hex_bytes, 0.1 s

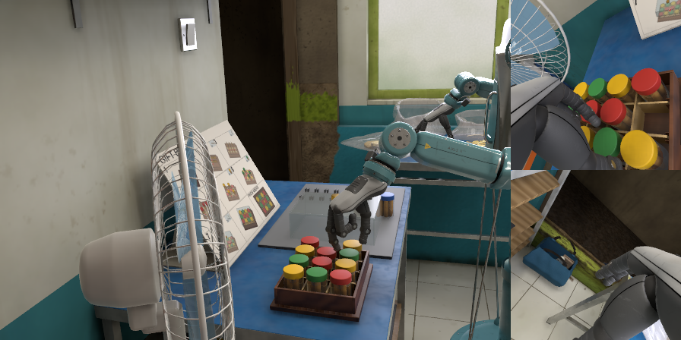R 622 431 1740, 5 100 -2, -91 6 41, 96, tips 15 -12 123, 21 106 124, 4 106 125. L 162 425 918, 0 100 -1, 91 1 41, 31, tips 15 -14 125, 15 -75 126, 7 -45 64. Base. Camera 1300, -2 28 96, 100 6 0

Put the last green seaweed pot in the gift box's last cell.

8008008008008008000008008008008008008008008008008E38BF7C97F7800896A4D7FF7F28008008008007FA800815800800800
